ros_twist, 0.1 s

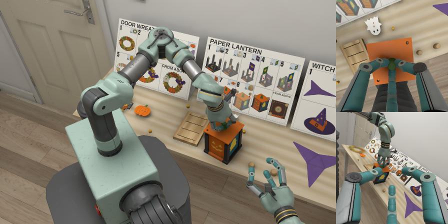R 417 -184 313, 27 96 -7, 96 -27 -8, 50, tips 0 -33 147, 29 17 147, -29 17 147. L 482 129 166, 28 7 -96, 70 -70 15, 12, tips 0 15 146, 13 -7 146, -11 -6 146. Base. Camera -61 -661 1312, 25 62 -74, 89 -46 -8

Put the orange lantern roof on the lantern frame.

right_twist: {linear: {x: 0.000, y: 0.000, z: 0.000}, angular: {x: 0.00, y: 0.00, z: 0.00}}
right_gripper: {position: 0.051}
right_thumb: {thumb_x: 0.000, thumb_y: 0.000, thumb_z: 0.000}
right_index: {index_x: 0.000, index_y: 0.000, index_z: 0.000}
right_middle: {middle_x: 0.000, middle_y: 0.000, middle_z: 0.000}
left_twist: {linear: {x: 0.001, y: -0.003, z: -0.004}, angular: {x: 0.00, y: 0.00, z: 0.00}}
left_gripper: {position: 0.000}
left_thumb: {thumb_x: 0.000, thumb_y: 0.000, thumb_z: 0.000}
left_index: {index_x: 0.000, index_y: 0.000, index_z: 0.000}
left_middle: {middle_x: 0.000, middle_y: 0.000, middle_z: 0.000}
cmd_vel: {linear: {x: 0.000, y: 0.000}, angular: {z: 0.00}}
